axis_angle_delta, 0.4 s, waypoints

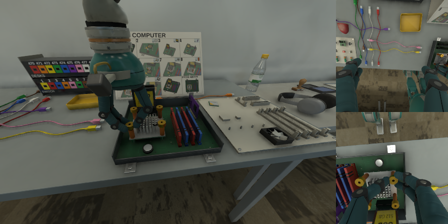R 410 44 72, 1 0 -100, 3 100 0, 8, tips 0 -12 145, 12 12 146, -12 12 146. L 511 372 313, 0 1 -100, 0 -100 -1, 126, tips 0 75 145, 12 -74 147, -12 -74 147. Base. Head -8 33. Camera 196 -13 235, 83 -12 -54, -14 -99 0

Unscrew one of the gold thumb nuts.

right position: 0.1 0.1 0.1; rotation: -0.01 0.00 1.00 50.5; gripper: 0.0; thumb: 0.0 1.7 -0.9; index: 0.0 -1.2 -0.5; middle: 0.0 -1.2 -0.5
left position: 0.0 0.0 0.0
base: 0.0 0.0 0.0
